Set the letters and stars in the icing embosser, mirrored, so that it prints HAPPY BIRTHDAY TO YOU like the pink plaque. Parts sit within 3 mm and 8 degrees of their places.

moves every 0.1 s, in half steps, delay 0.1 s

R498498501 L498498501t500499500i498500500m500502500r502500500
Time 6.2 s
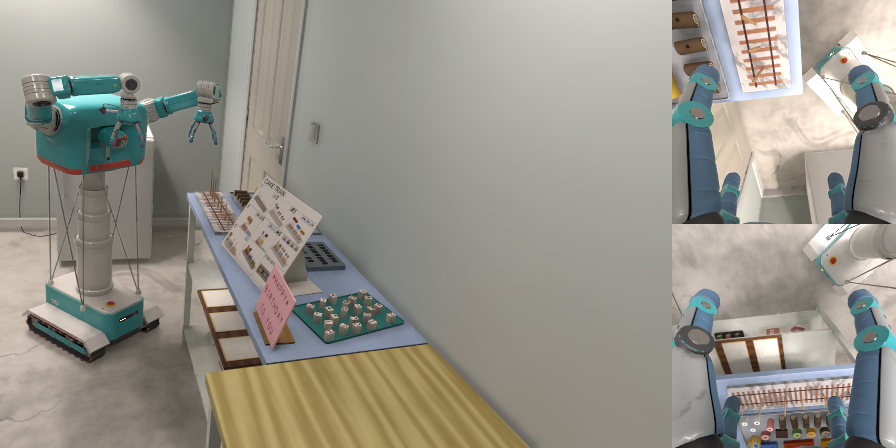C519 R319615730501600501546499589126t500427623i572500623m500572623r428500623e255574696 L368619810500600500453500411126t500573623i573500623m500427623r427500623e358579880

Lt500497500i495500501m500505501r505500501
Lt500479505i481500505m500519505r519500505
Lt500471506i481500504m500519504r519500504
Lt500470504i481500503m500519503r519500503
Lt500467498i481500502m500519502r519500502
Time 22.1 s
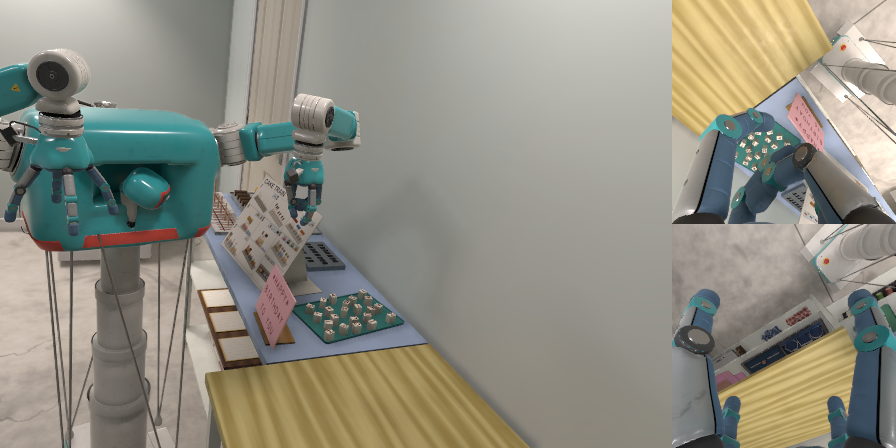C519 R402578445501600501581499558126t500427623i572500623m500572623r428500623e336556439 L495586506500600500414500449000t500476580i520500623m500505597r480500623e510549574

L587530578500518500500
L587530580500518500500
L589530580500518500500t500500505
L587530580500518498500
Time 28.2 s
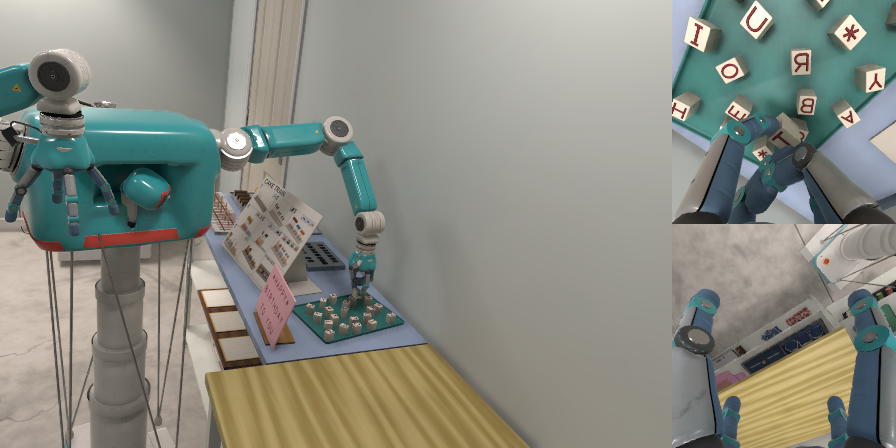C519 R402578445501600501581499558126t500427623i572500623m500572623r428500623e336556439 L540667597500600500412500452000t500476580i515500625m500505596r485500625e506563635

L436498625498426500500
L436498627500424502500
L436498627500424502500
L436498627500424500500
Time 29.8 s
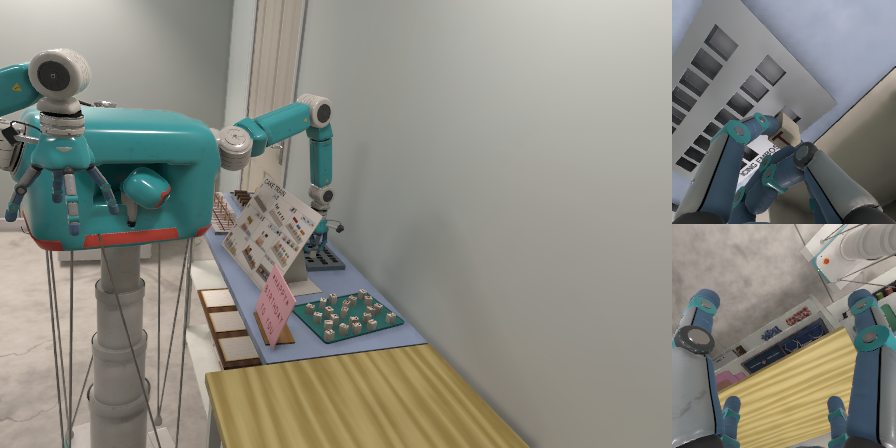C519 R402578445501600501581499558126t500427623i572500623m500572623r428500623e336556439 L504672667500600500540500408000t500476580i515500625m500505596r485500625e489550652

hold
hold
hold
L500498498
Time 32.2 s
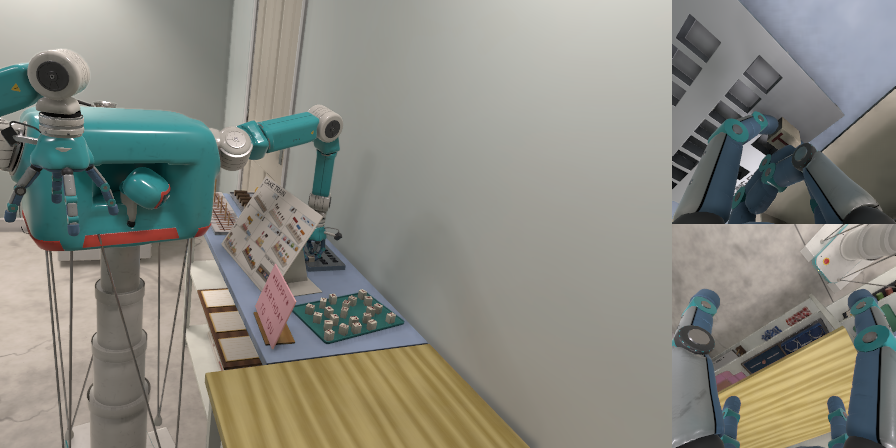C519 R402578445501600501581499558126t500427623i572500623m500572623r428500623e336556439 L503679666499600499541499409000t500476580i516500624m500505596r484500624e498557645

Li490500495r510500496
Li487500495r512500496
hold
Li504500500r496500500
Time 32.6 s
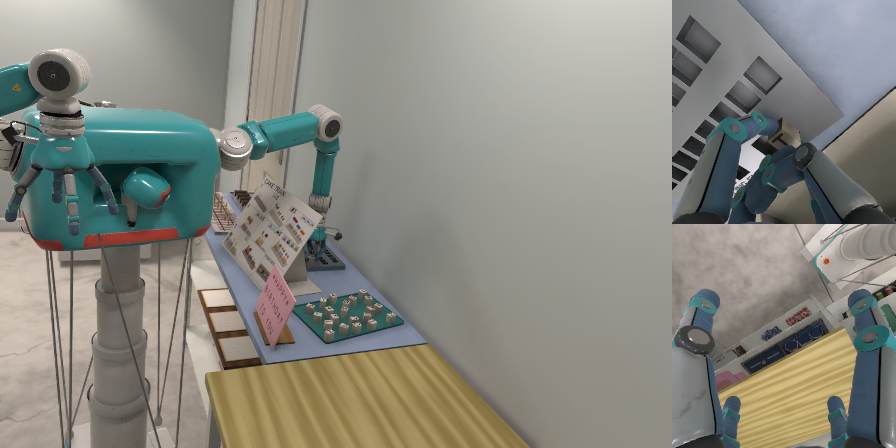C519 R402578445501600501581499558126t500427623i572500623m500572623r428500623e336556439 L504679666499600499541499409000t500476580i516500623m500505596r485500623e498557645

Li508500499r492500499
hold
hold
Li501500500r499500500
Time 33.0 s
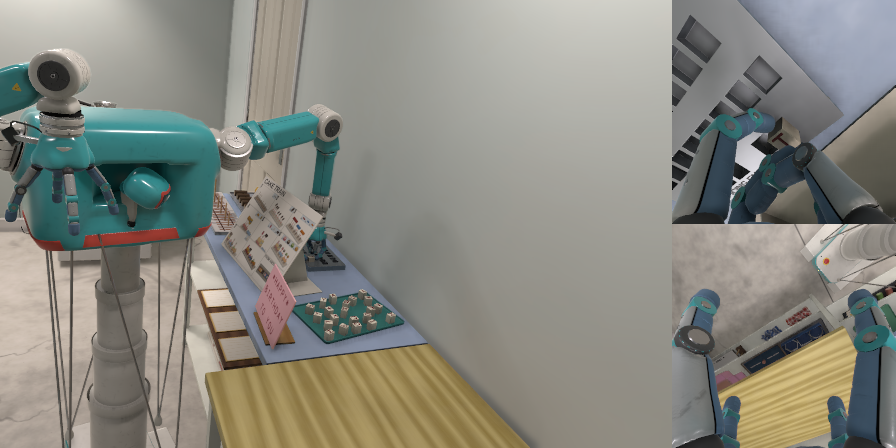C519 R402578445501600501581499558126t500427623i572500623m500572623r428500623e336556439 L503679666499600499541499409000t500476580i521500623m500505596r479500623e497557645

Li498500500r502500500
L500496502
Li498500501
hold
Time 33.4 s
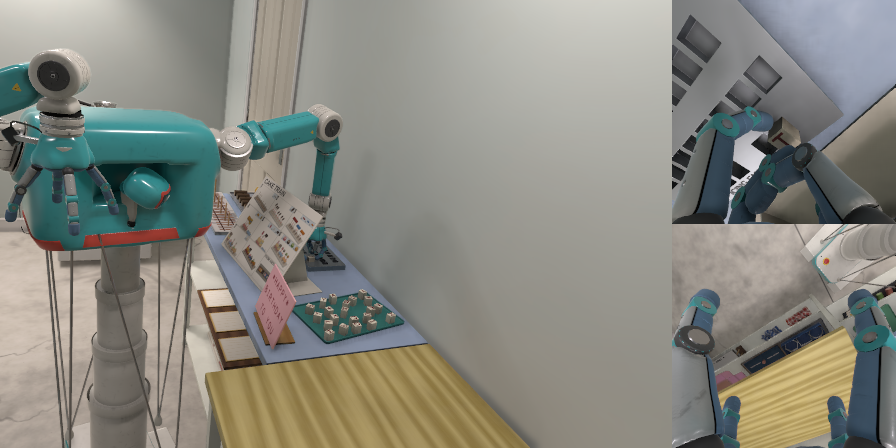C519 R402578445501600501581499558126t500427623i572500623m500572623r428500623e336556439 L503679666499600499541499409000t500476580i521500623m500505596r479500623e497557646

hold
L498480500i499500500
L500460498e475462512
L513450493500498500500m500507489e478456504
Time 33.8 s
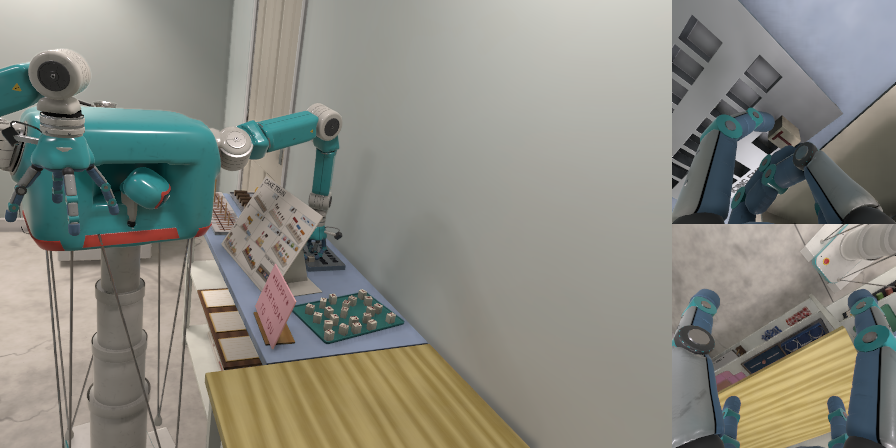C519 R402578445501600501581499558126t500427623i572500623m500572623r428500623e336556439 L503677666499600499541499409000t500476580i520500623m500505596r480500623e496555647

L530450485e484458495
L557460467498496502500e499474484
L575472453494494503500
L584482435493494505500
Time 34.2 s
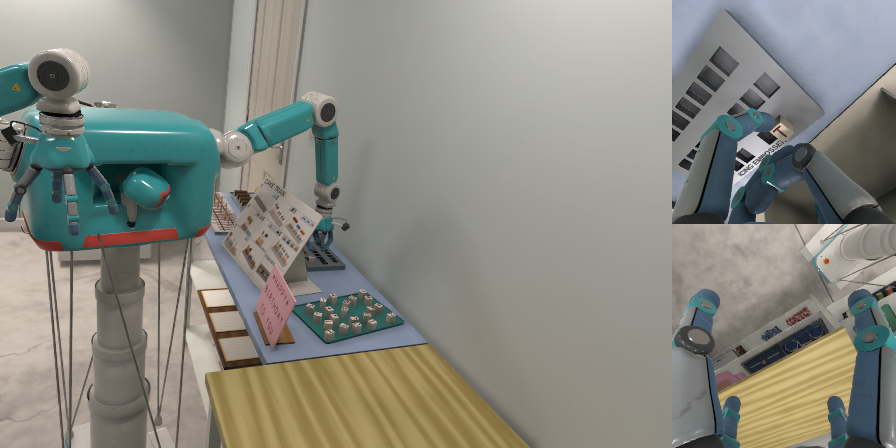C519 R401578445501600501581499558126t500427623i572500623m500572623r428500623e336556439 L510668662498600498542499409000t500476580i520500623m500505596r480500623e493547646

L588488418493492507500
L573490402493492505500
L554492389496492500500
L535494381499492494500
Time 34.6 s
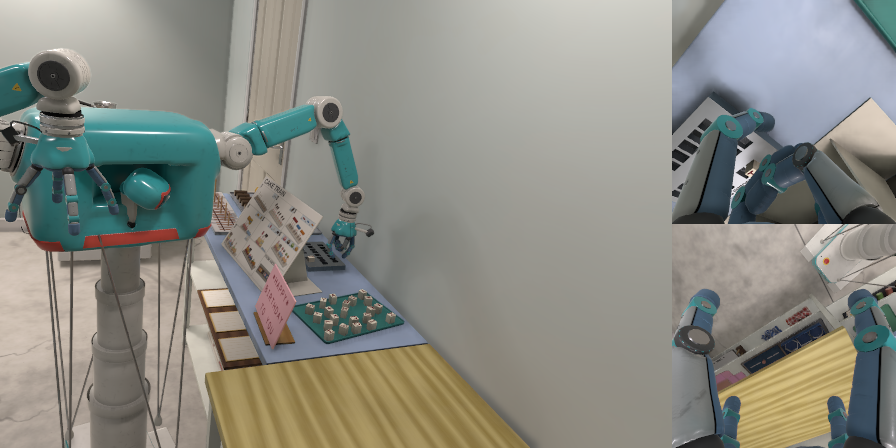C519 R402578445501600501581499558126t500427623i572500623m500572623r428500623e336556439 L528665645493600494547497412000t500476580i520500623m500505596r480500623e496549642

L518494375499492492500
L502496374497492492500
L489500375499494492500
L475506377499494492500
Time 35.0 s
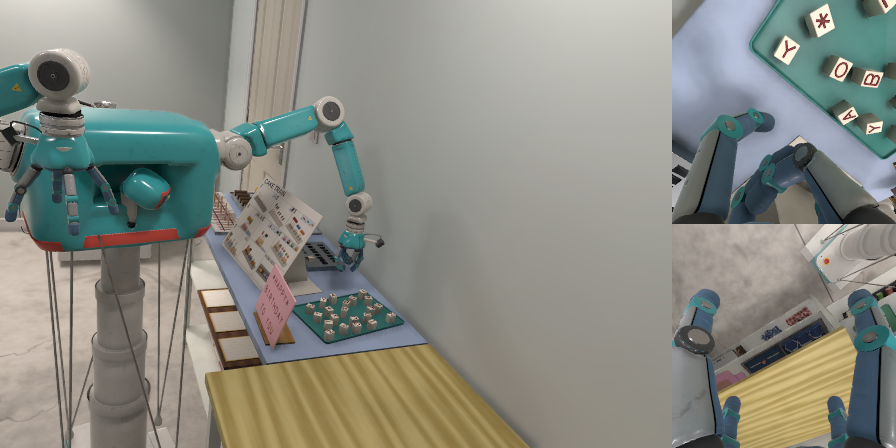C519 R402578445501600501581499558126t500427623i572500623m500572623r428500623e336556439 L532664615499600492551494414000t500476580i520500623m500505596r480500623e499552640

L465508380499494492500
L460512390499496494500
L461514400498496496500
L471516427498496496500
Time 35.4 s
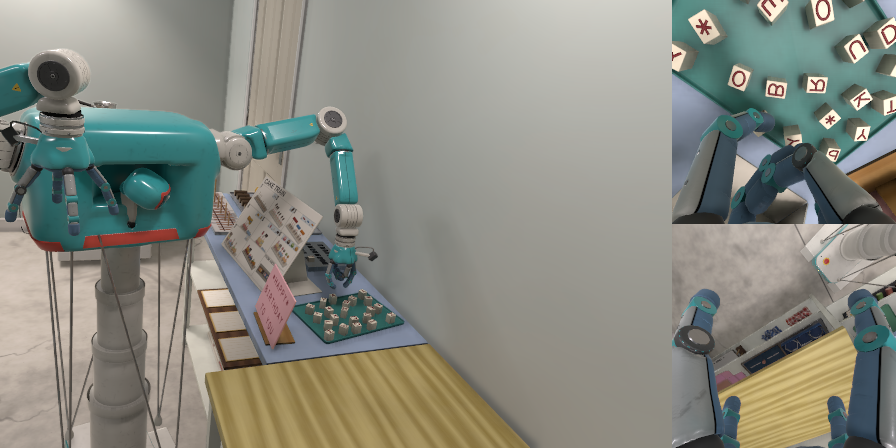C519 R402578445501600501581499558126t500427623i572500623m500572623r428500623e336556439 L526667592504600492553491416000t500476580i520500623m500505596r480500623e502560640

L484518460
L491520485
L496522498
L498518502
